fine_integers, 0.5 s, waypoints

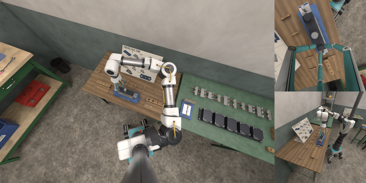R 527 47 161, 0 0 -100, -1 100 0, 35, tips 0 -24 199, 21 12 199, -20 12 199. Base. Camera 137 -19 939, 36 -10 -93, -26 -97 0
52675,4728,16080,-82,31399,49,3495,0,-2409,19930,2100,1164,19927,-2035,1180,19907,0,0,0

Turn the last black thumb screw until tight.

47565,-2065,17451,-9356,29979,61,3509,0,-2411,19966,2131,1123,19930,-2050,1176,19903,-8,22,0
